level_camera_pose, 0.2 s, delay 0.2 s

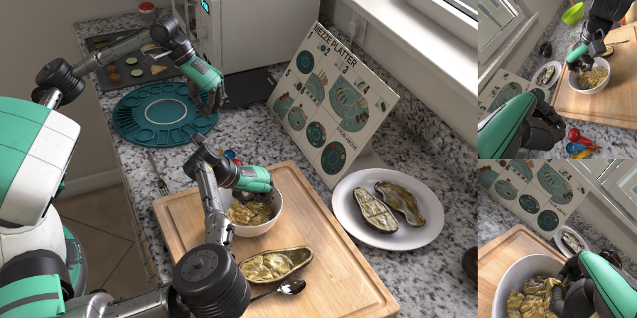R 38 876 817, 12 99 5, 92 -13 37, 0, tips 17 37 107, 19 54 108, 6 43 73, -10 41 65, -21 39 58. L -84 763 1011, 1 100 -1, -89 1 45, 0, tips 15 -41 124, 21 -51 126, 4 -50 125, -12 -51 122, -28 -53 109. Base. Camera 973, 0 67 74, 100 0 0
R510719454512599505592487537000t500500500i500500500m500500500r500500500l500500500 L479691503501600499411501545000t500500500i500500500m500500500r500500500l500500500 B500500500

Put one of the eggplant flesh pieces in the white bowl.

R510719454512599505592487537010t499488502i498513500l500500501 Lt501496499i500504499m500501499l500499500
